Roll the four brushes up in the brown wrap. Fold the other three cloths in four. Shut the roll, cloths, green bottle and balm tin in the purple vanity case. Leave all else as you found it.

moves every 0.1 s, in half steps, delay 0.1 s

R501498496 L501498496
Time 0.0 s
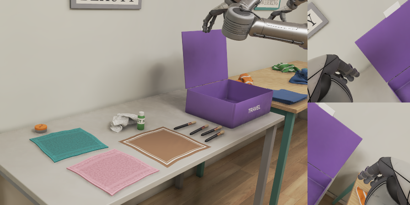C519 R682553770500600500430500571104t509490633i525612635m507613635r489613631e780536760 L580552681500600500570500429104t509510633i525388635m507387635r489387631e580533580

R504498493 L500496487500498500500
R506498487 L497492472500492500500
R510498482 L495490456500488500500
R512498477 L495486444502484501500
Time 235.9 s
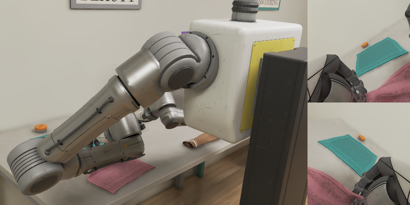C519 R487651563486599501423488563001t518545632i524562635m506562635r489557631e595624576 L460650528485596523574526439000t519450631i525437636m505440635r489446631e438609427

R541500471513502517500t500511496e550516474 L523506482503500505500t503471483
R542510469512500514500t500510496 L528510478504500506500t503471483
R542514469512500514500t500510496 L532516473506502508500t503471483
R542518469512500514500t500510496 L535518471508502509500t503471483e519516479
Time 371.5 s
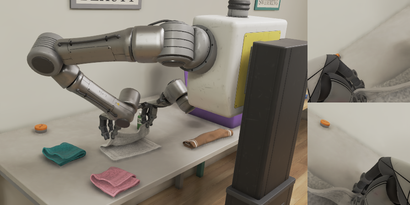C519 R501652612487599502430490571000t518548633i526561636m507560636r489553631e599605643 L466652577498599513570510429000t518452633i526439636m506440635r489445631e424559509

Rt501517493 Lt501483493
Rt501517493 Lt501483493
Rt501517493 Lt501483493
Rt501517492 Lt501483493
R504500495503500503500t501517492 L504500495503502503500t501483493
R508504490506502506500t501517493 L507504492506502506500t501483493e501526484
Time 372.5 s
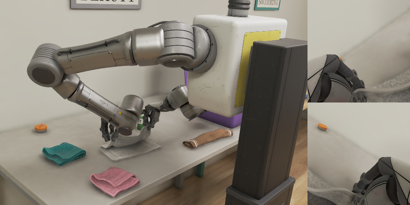C519 R504654608479597511434477571000t518548633i526561636m507561636r489553631e601610638 L467654574490597522567522429000t518452633i526439636m506440635r489445631e425569503

R518516478516504516500t501517493 L512514483518504516500t501483493e514560469
R518516476518504516500t501517493 L512516483518504516500t501483493e516556471
R518516478518504516500t501517493 L512518483518504516500t501483493e517550480
R515518480516502516500t501517493 L511518485518504514500t501483493e518550476
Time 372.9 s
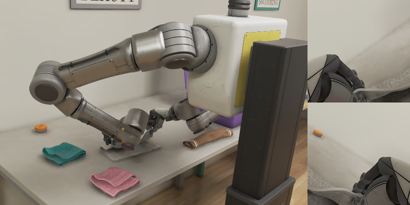C519 R507657604469592524439461569000t518548633i526561636m507561636r489553631e604616632 L468657572480592534561539431000t518452633i526439636m506440635r489445631e428580498

R518520478516502516500t501517493m499492496 L510520482518504514500t501483493e521554467
R518522478518504516500t501517493 L510522482518504516500t501483493e524552472
R515522480518504514500t501517493 L512522483518502516500t501483493
R514524482518502514500t501517493 L511524485518502514500t501483493e525546481
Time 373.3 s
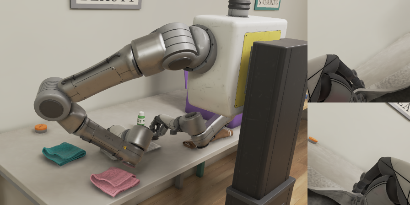C519 R509662601460584536446446565000t518548633i526561636m506561636r489553631e606621626 L470662569471584546554554435000t518452633i526439636m506440635r489445631e432591492

R511524487515502513500t501517493 L508522490515502513500t501483493e524542476
R509522492511502510500t501517492i496484494 L506522494513502511500t501483493e521538480
R506518496510500508500t501517492 L504520495510500508500t501483493
R503516497506498506500t501517493 L503516497508500507500t501483493
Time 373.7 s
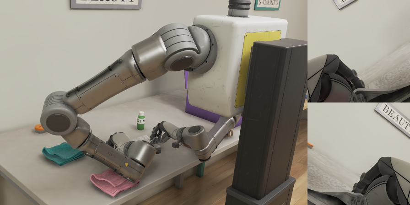C519 R511666599454576545451436559000t518548633i526561637m506560636r489553631e606624622 L471666567466576555549564441000t518452633i526439636m506440635r489445631e437599488

R503510499503500503500t501517493 Lt501483493
Rt501517493 Lt501483493
R503498499500500500500t501517493 Lt501483493
Rt501517493 Lt501483493
Rt501517493 Lt501483493
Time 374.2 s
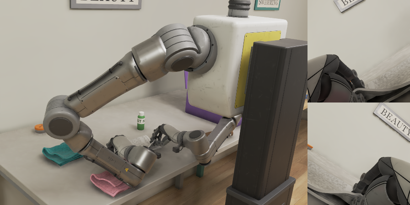C519 R511667599452575546452434558000t518548633i526561637m506560636r489553631e606625621 L471667567464575556548566442000t518452633i526439636m506440635r489445631e438601488

Rt502517493 Lt501483493i496514495m500506498
R500498500t502517493 Lt501483493
R499500502t502517493 L500500500t501483492
Rt502517493 Lt502482492r500501500
Rt502517492 L502498501t502482492i498514494m500506497
R503498499t502517492 Lt502482492
